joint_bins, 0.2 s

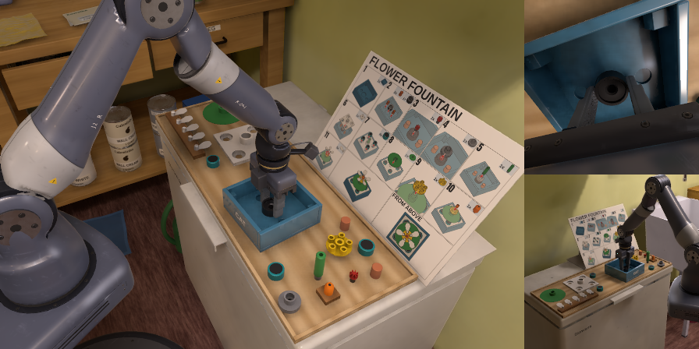R joints 27 50 89 0 41 -2, 468 -207 42, -1 1 -100, -42 -91 0, 42. Torso joints 508. Base. Camera -121 -560 746, 63 40 -67, 54 -84 0

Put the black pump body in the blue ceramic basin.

127 128 129 126 126 130 133 128 128 128 128
